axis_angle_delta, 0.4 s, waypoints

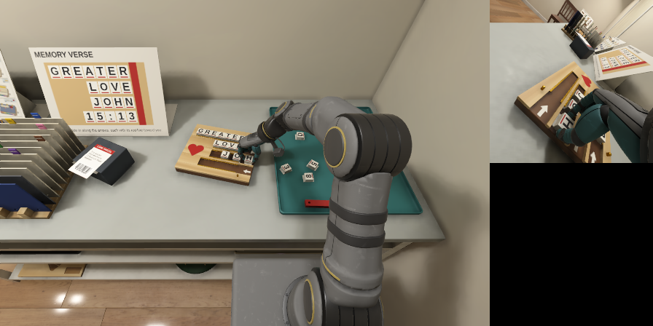R 488 147 38, -3 0 -100, 23 97 0, 13, tips 13 20 105, 13 53 105, 6 37 53. Base. Head 0 53. Camera 14 159 633, 61 0 -79, 0 -100 0

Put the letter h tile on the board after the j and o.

position: 0.4 2.6 0.0; rotation: -0.25 -0.97 0.06 1.2; gripper: 0.0; thumb: 0.1 1.3 -0.3; index: 0.2 -1.2 -0.4; middle: 0.0 0.0 0.0
base: 0.0 0.0 0.0
